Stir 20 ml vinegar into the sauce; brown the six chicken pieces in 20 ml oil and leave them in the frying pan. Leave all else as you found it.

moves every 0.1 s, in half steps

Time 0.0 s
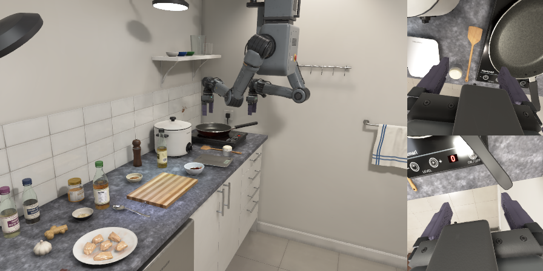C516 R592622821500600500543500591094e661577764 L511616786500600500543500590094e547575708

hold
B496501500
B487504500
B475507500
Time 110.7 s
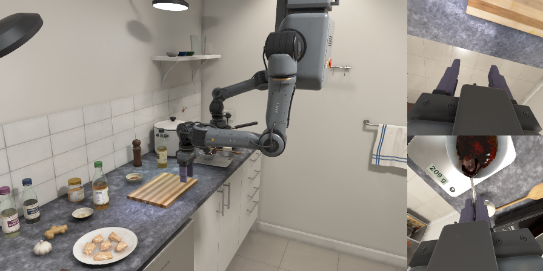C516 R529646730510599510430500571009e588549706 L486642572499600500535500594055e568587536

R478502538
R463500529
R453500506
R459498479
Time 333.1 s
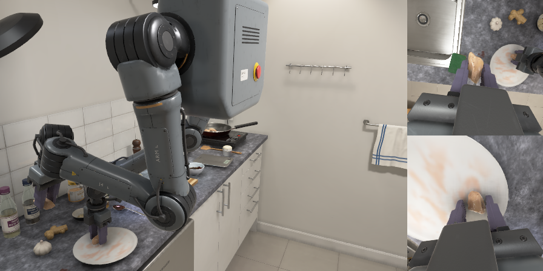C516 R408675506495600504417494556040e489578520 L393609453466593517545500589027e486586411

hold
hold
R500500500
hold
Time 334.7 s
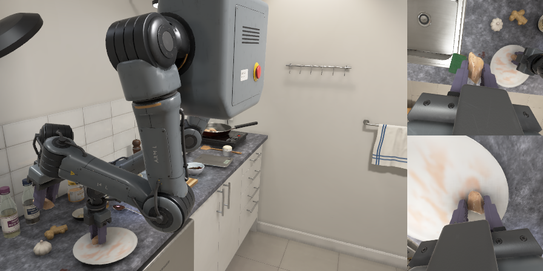C516 R408675506495600504417494556033e489578520 L392610453466593517545500589027e485586411

hold
R500500500500500500497
hold
R500500500500500500497
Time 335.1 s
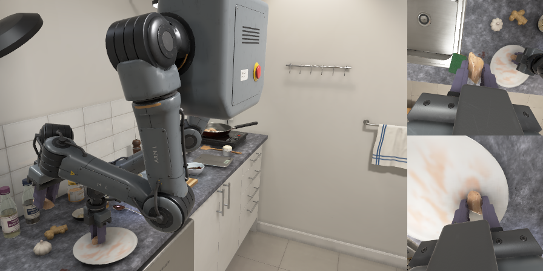C516 R408675506495600504417494556027e489578520 L392610453466593517545500589027e485586411

hold
R500500500500500500497
hold
R500500500500500500497
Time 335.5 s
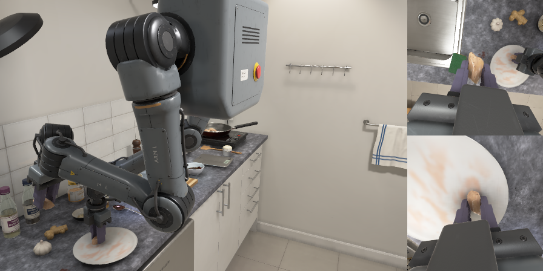C516 R408675506495600504417494556022e489578520 L392610453466593517545500589027e485586411

hold
hold
R500478500
R501452498500502500500
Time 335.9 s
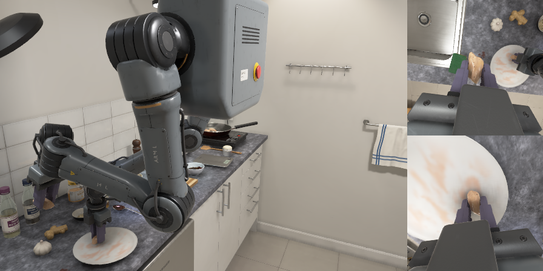C516 R408673505495600504417494556021e490578520 L392610453466593517545500589027e485586411

R504434500500510500500
R512422500500520500500
R522410501499540502500
R533404503497558501500
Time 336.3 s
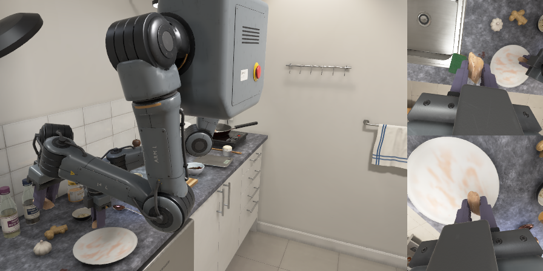C516 R410659505495600504425493565020e500583520 L392609453466593517545500589027e485586411

R537404503497568501500 L500500500500500500497
R536406502497568501500 L500500500500500500496
R531422502497556501500 L500500500500500500509
R523444499497540501500
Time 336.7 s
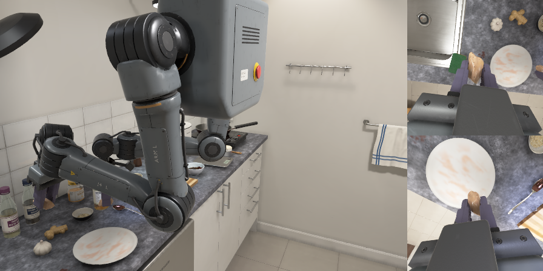C516 R419636506495600504468495595020e511586516 L392610453466593517545500589025e485586411

R512472500500522500500 L500500500500500500497
hold
hold
hold
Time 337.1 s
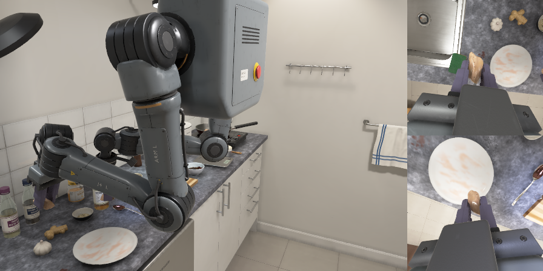C516 R420633506496600505477495597020e512586517 L392610453466593517545500589024e485586411

hold
hold
hold
hold
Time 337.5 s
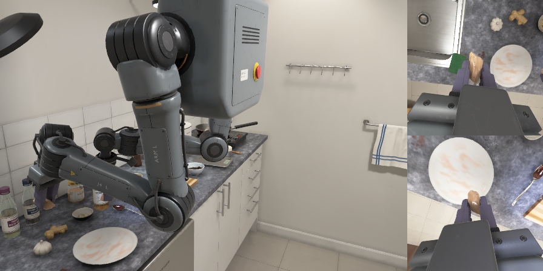C516 R420633506496600505477495597020e512586517 L392610453466593517545500589024e485586411

R499500502
hold
hold
hold
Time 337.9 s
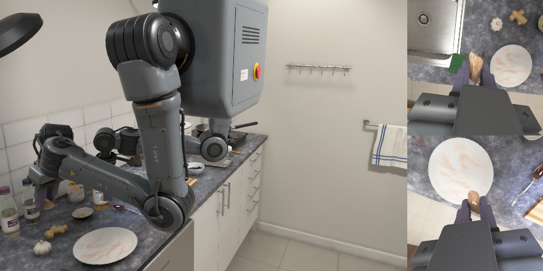C516 R420633506496600505477495597020e512586517 L392610453466593517545500589023e485586411

B500499500
B501496499
B503492498
B504488497
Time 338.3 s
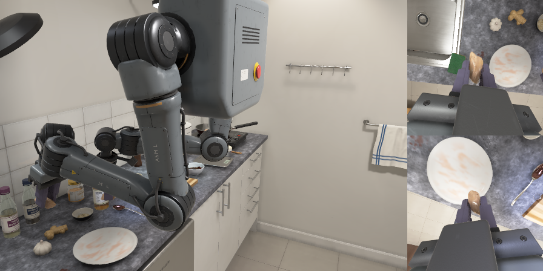C516 R420633508496600505477495597020e512586519 L393610455466593517546500589023e485586413

B505484497
B506480496
B507477495
B508473494
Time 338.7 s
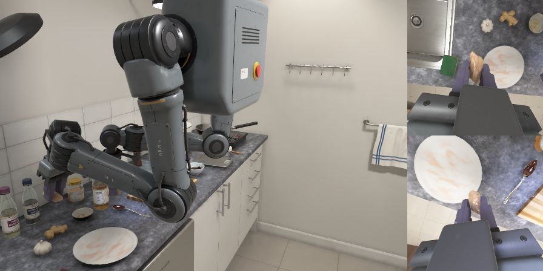C516 R422633516496600505478495597020e514586527 L394610464467593517546500589023e486586422

B509469493
B511465492
B512462492
B513459491
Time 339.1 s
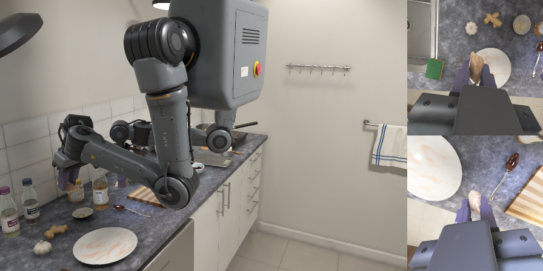C516 R426633536496600505481495598020e518586543 L396610484467593518549500587023e488586438

B513455490
B514452490
B515450489
B516447488
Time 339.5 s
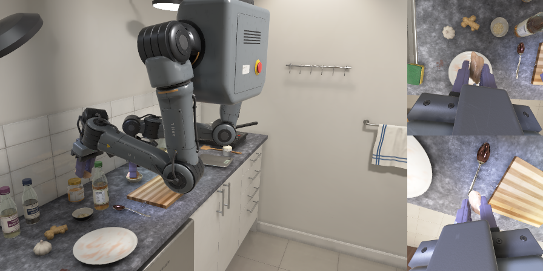C516 R432633560496600505484495599020e524586564 L401610509468593519551500586023e490586460

B517444488
B518441488
B518439487
B519437486
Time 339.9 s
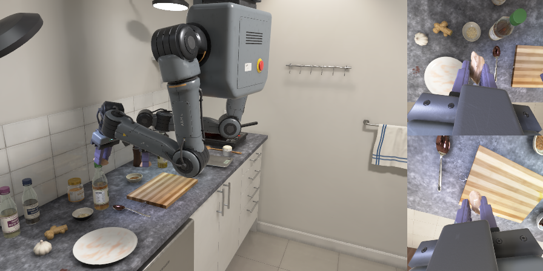C516 R440633590496600505488495599020e533586590 L407610540468593521555500584023e495586488

B519436486
B519434486
B520432485
B521431485
